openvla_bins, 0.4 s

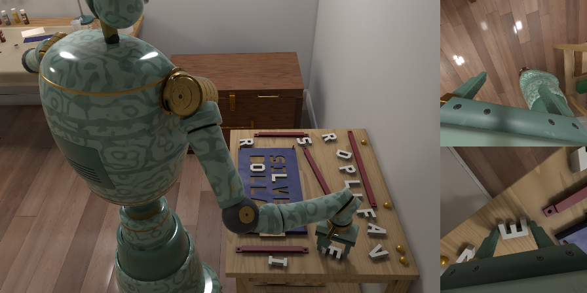R 336 311 1202, 5 75 65, -92 -23 33, 66. L -411 -176 1735, 5 76 65, 84 32 -43, 110. Base. Camera 1055, -5 -76 -65

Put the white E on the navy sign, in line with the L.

128 128 128 128 128 128 99 128 128 128 128 128 128 255 128 128 128
